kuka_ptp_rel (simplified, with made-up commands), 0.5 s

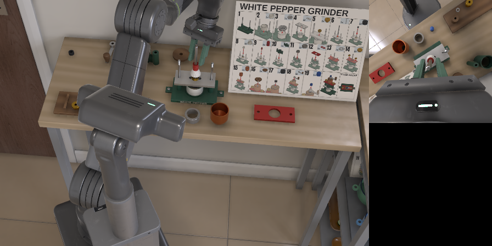R joints 46 48 58 4 94 10, 399 -425 156, -20 30 -93, 83 56 0, 27. Torso joints 467. Base. Camera -630 86 1372, 54 -25 -80, -41 -91 1

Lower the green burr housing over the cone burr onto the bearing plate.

PTP_REL {A1 -0.27, A2 -4.44, A3 -8.41, A4 0.62, A5 12.58, A6 2.15}
